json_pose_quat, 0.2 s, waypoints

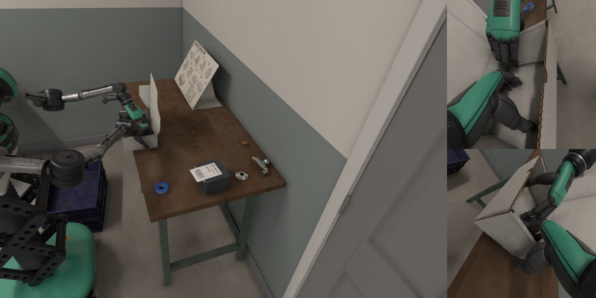R 593 77 906, 44 -5 -90, 9 100 -1, 50, tips 15 25 124, 21 90 125, 4 90 125, -12 86 121, -28 70 109. L 558 219 896, 0 -1 -100, -52 85 -1, 88, tips 15 3 125, 21 -98 126, 5 -102 124, -13 -100 121, -27 -98 105. Base. Camera 489 -1038 1771, 32 71 -63, 93 -35 8
{"right": {"position": [0.593, 0.077, 0.906], "rotation": [0.227, 0.044, 0.973, -0.015], "gripper": 0.050, "thumb": [0.015, 0.025, 0.124], "index": [0.021, 0.090, 0.125], "middle": [0.004, 0.090, 0.125], "ring": [-0.012, 0.086, 0.121], "little": [-0.028, 0.070, 0.109]}, "left": {"position": [0.558, 0.219, 0.896], "rotation": [0.000, -0.270, 0.963, -0.003], "gripper": 0.088, "thumb": [0.015, 0.003, 0.125], "index": [0.021, -0.098, 0.126], "middle": [0.005, -0.102, 0.124], "ring": [-0.013, -0.100, 0.121], "little": [-0.027, -0.098, 0.105]}, "base": [0.000, 0.000, 0.000]}

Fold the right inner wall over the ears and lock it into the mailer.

{"right": {"position": [0.596, 0.076, 0.903], "rotation": [0.224, 0.045, 0.973, -0.018], "gripper": 0.049, "thumb": [0.015, 0.026, 0.124], "index": [0.021, 0.089, 0.126], "little": [-0.028, 0.071, 0.109]}, "left": {"position": [0.557, 0.222, 0.881], "rotation": [-0.009, -0.271, 0.963, -0.001], "gripper": 0.089, "thumb": [0.015, 0.004, 0.125], "index": [0.021, -0.097, 0.126], "middle": [0.004, -0.102, 0.125], "ring": [-0.013, -0.099, 0.121], "little": [-0.028, -0.099, 0.105]}}
